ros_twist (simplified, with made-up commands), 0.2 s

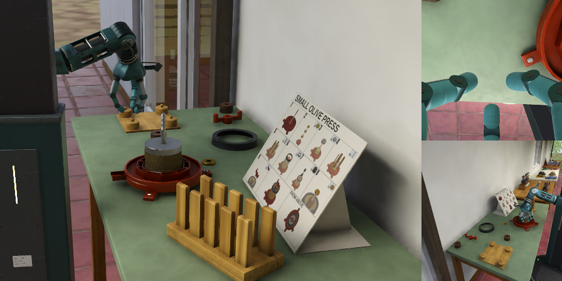R 242 -280 166, -1 -1 -100, -96 27 0, 36, tips 0 -26 152, 23 13 152, -23 13 152. Base. Camera -1551 -280 723, 93 -13 -35, -13 -99 3

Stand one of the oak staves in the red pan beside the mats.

twist: {linear: {x: 0.000, y: 0.000, z: 0.000}, angular: {x: 0.00, y: 0.00, z: 0.00}}
gripper: {position: 0.036}
thumb: {thumb_x: 0.000, thumb_y: 0.000, thumb_z: 0.000}
index: {index_x: 0.000, index_y: 0.000, index_z: 0.000}
middle: {middle_x: 0.000, middle_y: 0.000, middle_z: 0.000}
cmd_vel: {linear: {x: -0.271, y: 0.000}, angular: {z: 0.00}}
